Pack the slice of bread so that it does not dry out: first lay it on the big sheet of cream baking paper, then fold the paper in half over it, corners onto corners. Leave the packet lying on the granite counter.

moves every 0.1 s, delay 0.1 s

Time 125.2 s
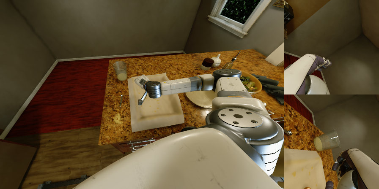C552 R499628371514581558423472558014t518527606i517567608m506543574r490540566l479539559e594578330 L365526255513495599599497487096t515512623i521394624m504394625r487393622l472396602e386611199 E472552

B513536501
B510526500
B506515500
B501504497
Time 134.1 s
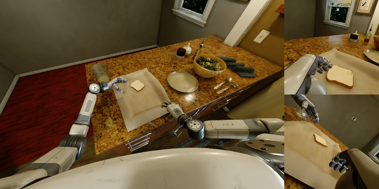C553 R538646324482589541463455581055t515512624i521582625m504582626r487583622l472585609e630578273 L465641375578563506490522403086t515504624i521403625m504403625r488402622l472402606e419625268 E491553

R502521502507499504500 L505525503e501499502
R501515500 L505524503e505500503
R500509499501500500500 L503521501e502500502
L501518500e497498502
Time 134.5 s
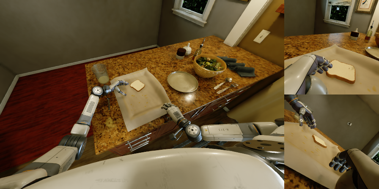C553 R539653325478585548464447577055t515512624i521582625m504582626r487583622l472585609e629583272 L467651376578563506490522403086t515504624i521403625m504403625r488402622l472402606e420625269 E491553

R500500500 L499516500
L500514500
L501508500
Lt498500500
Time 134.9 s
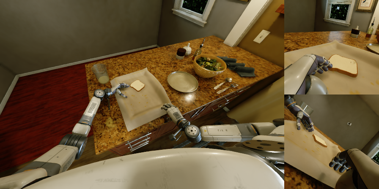C553 R539654325478585548464447577055t515512624i521582625m504582626r487583622l472585609e629583272 L467657376578563506490522403086t518504624i521403625m504403625r488402622l472402606e420624270 E491553

hold
Lt495500500
L500503500
Lt494500500
R500500501 Lt493500500
R500500502
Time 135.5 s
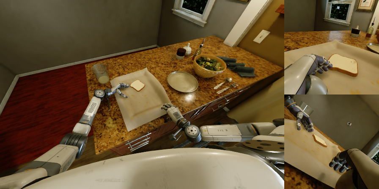C553 R539654325478585548464447577055t515512624i521582625m504582626r487583622l472585609e629583272 L467657376578563505490521403086t518503625i521403625m504403625r488402622l472402606e420624270 E491553

Lt492500499
Lt491501499
hold
Lt490500499
L500505499
L500506499t490500499
L500507499t489500499
R500501501 L500507500
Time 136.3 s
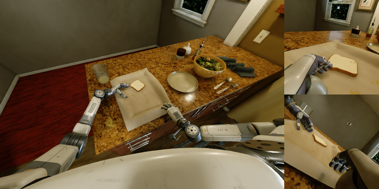C553 R539653325478585548464447577055t515512624i521582625m504582626r487583622l472585609e629583273 L467657376578562505490521403086t518503624i521403625m504403625r488402622l472402606e420624270 E491553

Lt488501499
Lt487501499
Lt486500499
Lt486500498
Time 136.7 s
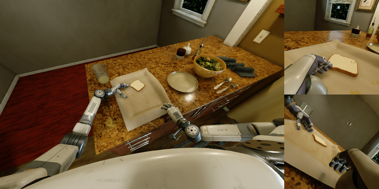C553 R539654325478585548464447577055t515512624i521582625m504582626r487583622l472585609e629583273 L467657377578562505490520403086t518504624i521403625m504403625r488402622l472402606e420624271 E491553

R500500501 Lt485500498
hold
R500500504 Lt484500498
R499501510
R497501514 Lt483500498
R495501515
R494500514 Lt483499498
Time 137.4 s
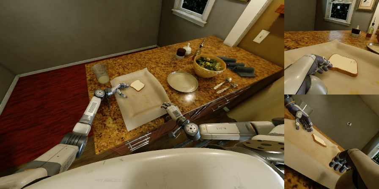C553 R538654329478585548464447577055t515512624i521582625m504582626r487583622l472585609e628584274 L467657377578562505490520403087t517504624i521403625m504403625r488402622l472402606e420624271 E491553

R495500513 Lt482499498
R496500510
hold
Lt482499498
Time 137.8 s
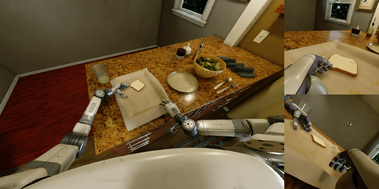C553 R536654333478585548464447577055t515512624i521582625m504582626r487583622l472585609e627585276 L467657377578562505490520403087t517504624i521403625m504403625r488402622l472402606e420624271 E491553

Lt481499498
hold
Lt481499497
hold
R499502502
Lt481499497
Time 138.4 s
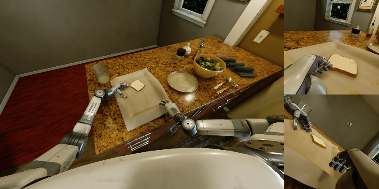C553 R536654333478585548464447577055t515512624i521582625m504582626r487583622l472585609e626585276 L467657377578562505490520403087t516504624i521403625m504403625r488402622l472402606e420624271 E491553

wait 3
Lt480498497
hold
hold
R500500501501500500500t500505500i500495500m500495500r500495500l501495500 Lt481498498
R500499500
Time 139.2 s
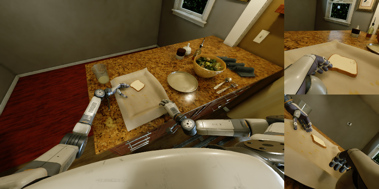C553 R536654333478585549464447577053t515512624i521581626m504581626r487582622l472583609e626586276 L467657377578562505490520403087t515504624i521403625m504403625r488402622l472402606e420624271 E491553

R500499500501500501500t500505500i500495500m500495500r500495500l500495500
R500499500t500504500i500495500m500494500r500495500l500495500
R500499500t500504500i500495500m500494500r500495500l500495500
R500499500501500500500i500495500m500494500r500495500l500495500
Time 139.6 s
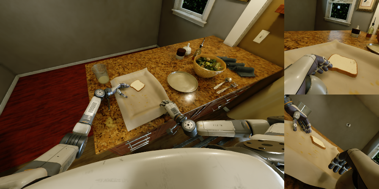C553 R536653333477584550465445576040t516518624i521574626m504573626r487575622l473576609e627585275 L467657377578562505490520403086t516504624i521403625m504403625r488402622l472402606e420624271 E491553

R500499500t499504500i500495500m500494500r500495500l500495500
R500499500501500501500t499504500i500494500m500494500r500495500l500495500 Lt482499497
R500499500t500504500i500494500m500494500r500495500l500495500
R500499500501500500500t500504500i500494500m500494500r500495500l500495500
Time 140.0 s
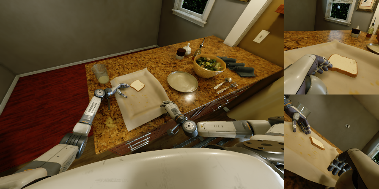C553 R537652332476583551465444575029t515523624i521567626m504566626r487569622l472570609e627585275 L467657377578562505490520403086t516504624i521403625m504403625r488402622l472402606e420624271 E491553

R500499500501500500500t500504500i500494500m500494500r500495500l500495500
R500500499t500504500i500494500m500494500r500495500l500495500 Lt482498498
R501499499501500501500t500504500i500494500m500494500r500495500l500495500
Rt500505500i500494500m500494500r500495500l500495500
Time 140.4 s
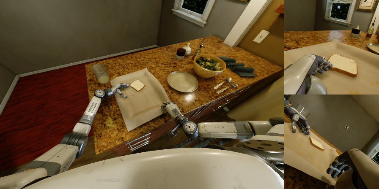C553 R537651331476582552466442574017t515527624i521560626m504558626r487563622l472564609e628585274 L467657377578562505490520403086t516504624i521403625m504403625r488402622l472402606e420624271 E491553

R500499501501500500500t500505500i500494500m500494500r500495500l500495500
R500499500501500500500t500505500i500494500m500494500r500495500l500495500
R501499499t500505500i500493499m500494499r500495500l500495500 Lt483499498
R501499500501500501500t500505500i500493499m500494499r500495500l500495500
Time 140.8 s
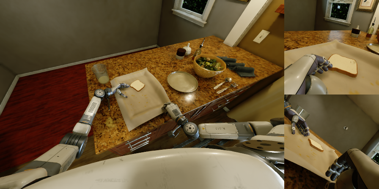C553 R537651330475581554466441573003t515533624i521552626m504551626r487557622l472557609e628584273 L467657377578562505490520403086t516504624i521403625m504403625r488402622l472402606e420624271 E491553

R500499500t500505500i500494499r500495500l501495500
R500498500501500500500t500505500r500495500l501495500
R499488502501500500500t500506500r500494500l500495500
R497476506501500501500t500507499m500499500r500495500l500496500
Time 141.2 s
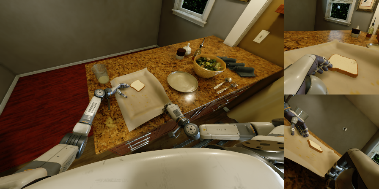C553 R538648330475580555466439572000t515536625i521548625m504547625r487550622l472551609e629583273 L467657377578562505490520403086t516504625i521403625m504403625r488402622l472402606e420624271 E491553

R496469509
R495468510t501510497i500495498m500497499 Lt483499498
R494471511501500500500t501516495i499492497m500496498
R495476510t502522492i498489496m501494497
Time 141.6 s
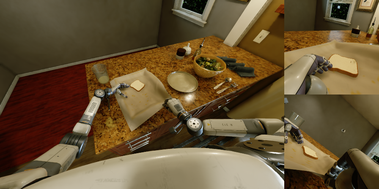C553 R536635333474579556467438571000t515537625i522547625m504547626r487547622l472549609e630578273 L467657377578562505490520403086t516504625i521403625m504403625r488402622l472402606e420624271 E491553

R497485507
Lt483499498
hold
R500501502 Lt484499498
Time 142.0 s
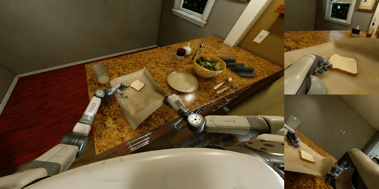C553 R535631335474579556467438571000t514539625i519549625m505547626r487547622l472549609e631577273 L467657377578562505490520403086t516504625i521403625m504403625r488402622l472402606e420624271 E491553

hold
hold
hold
hold
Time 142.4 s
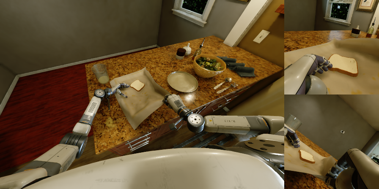C553 R535631335474578556467438571000t514539625i519549625m505547626r487547622l472549609e631577273 L467657377578562505490520403086t516504625i521403625m504403625r488402622l472402606e420624271 E491553

hold
Lt484500498
hold
R500501501
R503503496 Lt485500497
R505506490
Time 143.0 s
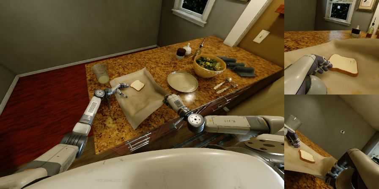C553 R536631334474579556467438571000t514539625i519549625m505547626r487547622l472549609e631576273 L467657377578562505490520403087t517504625i521403625m504403625r488402622l472402606e420624271 E491553

R506507487
R506507488 Lt484499498
R504504493
Lt484499499
